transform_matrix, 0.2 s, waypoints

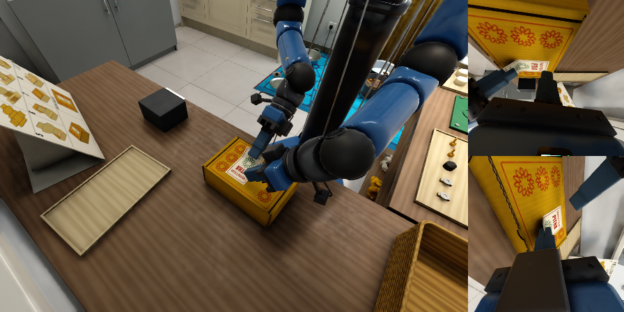R 510 -45 854, 77 -3 -64, 64 -3 77, 0. L 589 -5 884, 7 -65 -76, 99 -5 13, 0. Base. Camera 847 127 1308, -51 -36 -78, -60 80 2
right matrix: 0.046 0.641 0.766 0.510 0.999 -0.031 -0.034 -0.045 0.002 0.767 -0.642 0.854; gripper: 0.000
left matrix: 0.120 0.991 0.068 0.589 0.760 -0.048 -0.649 -0.005 -0.639 0.129 -0.758 0.884; gripper: 0.000
base: 0.000 0.000 0.000

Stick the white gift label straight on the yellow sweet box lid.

right matrix: 0.046 0.642 0.766 0.509 0.999 -0.031 -0.034 -0.045 0.001 0.766 -0.642 0.854
left matrix: 0.121 0.990 0.074 0.588 0.761 -0.045 -0.647 -0.027 -0.637 0.134 -0.759 0.878
